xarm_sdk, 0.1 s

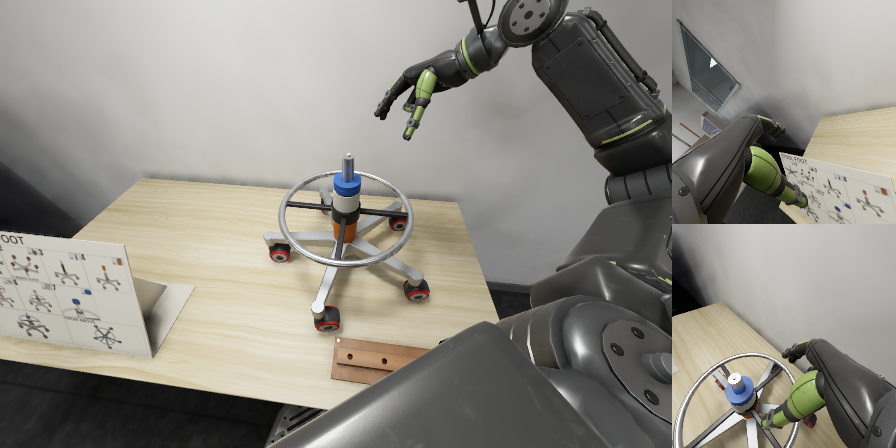R 455 -332 433, 3 49 -87, 100 -10 -2, 91, tips 15 -6 125, 24 100 126, 6 100 126, -10 40 66, -21 39 60. L 478 356 462, 41 8 -91, -89 -18 -42, 96, tips 15 8 124, 24 -102 125, 7 -102 125, -10 -40 66, -22 -39 60. Base. Head -25 48. Camera 92 -34 630, 61 -28 -74, -42 -91 0
right.set_servo_cartesian([454.7, -332.2, 433.1, -178.4, -29.3, 83.8])
right.set_gripper_position(803)
right.move_thumb(14.9, -6.1, 124.5)
right.move_index(23.7, 99.8, 125.8)
right.move_middle(6.4, 99.6, 125.6)
right.move_ring(-9.8, 40.2, 65.8)
right.move_little(-21.1, 38.6, 59.6)
left.set_servo_cartesian([477.6, 356.2, 462.5, -155.2, 0.0, -78.4])
left.set_gripper_position(846)
left.move_thumb(15.2, 8.4, 124.1)
left.move_index(23.6, -102.3, 125.3)
left.move_middle(6.7, -101.9, 125.4)
left.move_ring(-9.8, -40.0, 65.9)
left.move_little(-21.6, -38.7, 59.9)
base.move(0.0, 0.0, 0.0)
head.move(-25.0, 48.0)

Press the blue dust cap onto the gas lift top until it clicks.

right.set_servo_cartesian([454.8, -338.2, 434.4, -178.4, -29.2, 83.7])
right.move_thumb(14.9, -5.6, 124.8)
right.move_index(23.7, 98.9, 125.8)
right.move_middle(6.3, 99.0, 125.6)
right.move_ring(-9.9, 40.1, 65.8)
right.move_little(-20.9, 38.7, 59.7)
left.set_servo_cartesian([477.7, 356.5, 462.3, -155.2, 0.0, -78.3])
left.set_gripper_position(845)
left.move_thumb(15.2, 8.4, 124.6)
left.move_index(23.7, -102.6, 125.9)
left.move_middle(6.6, -102.1, 125.4)
left.move_ring(-9.9, -39.9, 65.8)
left.move_little(-21.2, -39.2, 59.5)
head.move(-24.9, 47.9)
